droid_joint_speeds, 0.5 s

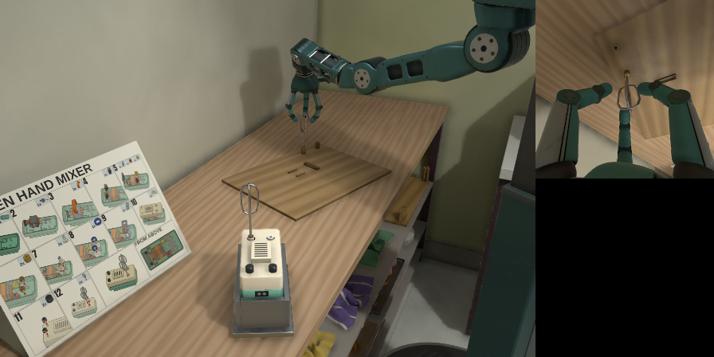R joints -8 62 40 -31 -77 -129, 708 33 143, 0 0 -100, -73 68 0, 44, tips 0 -30 153, 27 15 153, -26 15 152. Torso joints 665. Base. Camera -552 998 702, 75 -49 -45, -55 -84 -1

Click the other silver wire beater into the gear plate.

[0.00, -0.01, -0.18, -0.03, 0.17, 0.11, 0.70, 0.000, 0.000, 0.000, 0.000, 0.000, 0.000, 0.000, 0.000, 0.000, 0.000, 0.000, 0.000, 0.000]
